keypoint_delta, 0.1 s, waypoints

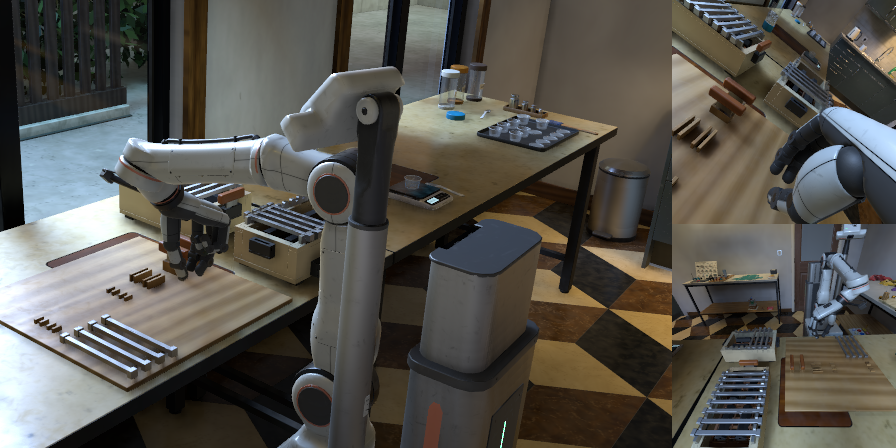R -233 756 1580, 2 100 3, 57 -3 82, 15, tips 21 48 177, 34 85 178, 9 84 178, -14 57 93, -30 56 84. Base. Camera 867, 3 38 93, 100 -8 0

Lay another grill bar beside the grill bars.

R457520437505500503499500497t500502500i500500500r500500500l500500500
